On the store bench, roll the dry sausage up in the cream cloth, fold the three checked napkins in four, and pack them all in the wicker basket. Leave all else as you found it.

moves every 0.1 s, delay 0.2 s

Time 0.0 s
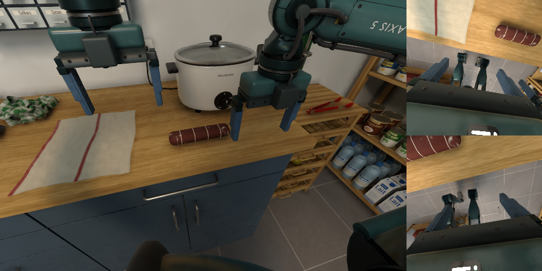C541 R531562319500600499596500526110e603519302 L466543316501600499597500526110e405506274 E485541

hold
E509500
E532498
E564497
E597495
E622494
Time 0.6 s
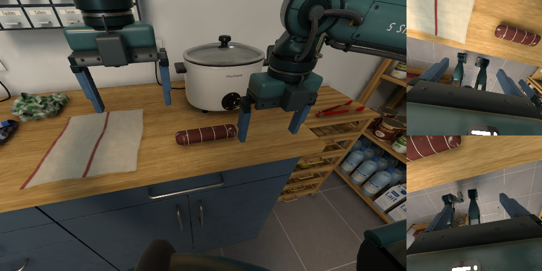C540 R541562314500600499599500515110e611519290 L476544319500600499599500515110e411507284 E491541

E635493
E635493
E620494
E593495
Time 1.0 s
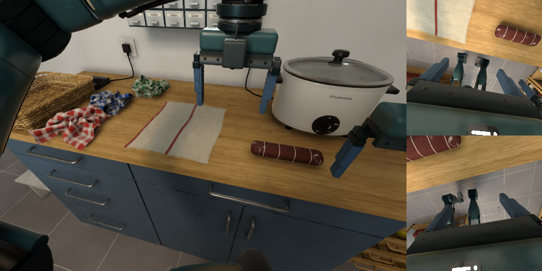C539 R577563285500600499595500468110e628519231 L522544320500600499595500468110e448507318 E519539

E558497
hold
hold
hold
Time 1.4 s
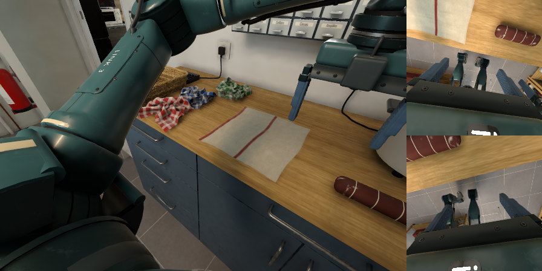C538 R594563250500600499575500434110e620520181 L556545304500600499575500434110e488508331 E541538

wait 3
E498501
E484508
E456523
E422541
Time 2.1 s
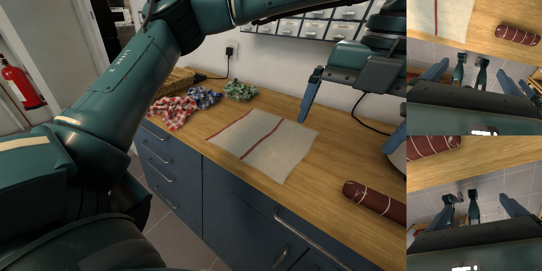C538 R595563249500600499574500433110e619520180 L557545303500600499574500433110e489508331 E542538

E394556
E381562
E387559
E409548
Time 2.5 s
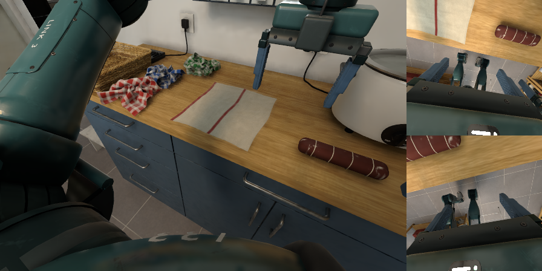C546 R585560276500600499590500456110e627516215 L534541317500600499589500455110e460504326 E526546

E444530
hold
hold
hold
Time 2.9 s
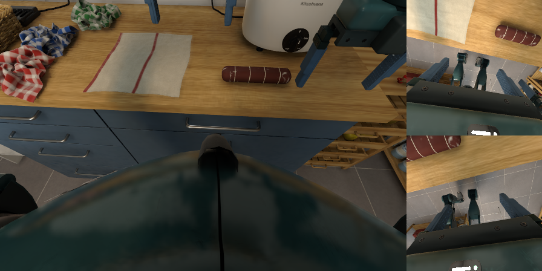C559 R557555309500600499600500496110e621511272 L494536326500600499600500496110e423499304 E502559

hold
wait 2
E500498
E500482
E500457
